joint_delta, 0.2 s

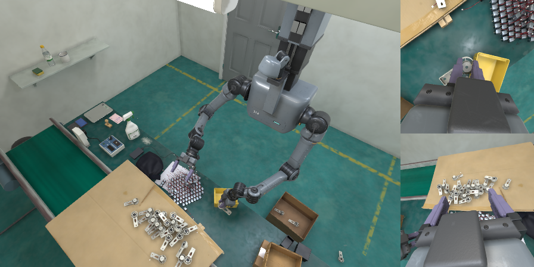R joints 12 32 -17 113 -20 -55 49, 610 -232 350, 85 8 -52, 10 -100 0, 94. L joints 18 3 -20 81 -55 -65 27, 523 20 143, 27 -31 -91, -76 -65 0, 23. Torso joints 553. Base. Camera 1040 260 1502, -50 -40 -77, -63 78 0

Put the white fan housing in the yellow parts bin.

R500500500500501500500500 L462505464563575463550477 B500500500
